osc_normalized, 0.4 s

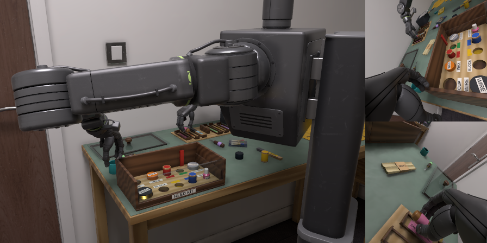R 517 -391 45, 1 0 -100, 49 87 0, 13, tips 13 26 104, 20 53 105, 6 51 105, -8 35 47, -18 34 44. L 464 119 114, -1 4 -100, -26 97 4, 53, tips 13 -6 104, 20 -72 105, 6 -72 105, -8 -33 56, -18 -33 49. Base. Camera -148 740 500, 49 -82 -31, -86 -51 0

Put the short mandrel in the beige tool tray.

[0.005, 0.001, -0.104, -0.046, -0.067, 0.030, 1.00, 0.000, 0.000, 0.000, 0.000, 0.000, 0.000, 0.000, 0.000, 0.000, 0.000, 0.000, 0.000, 0.000, 0.000, 0.000, 0.000, 0.000, 0.000, 0.000, 0.000, 0.000, -0.31, 0.000, 0.000, 0.000, 0.000, 0.000, 0.000, 0.000, 0.000, 0.000, 0.000, 0.000, 0.000, 0.000, 0.000, 0.000, 0.000, 0.000, 0.000]
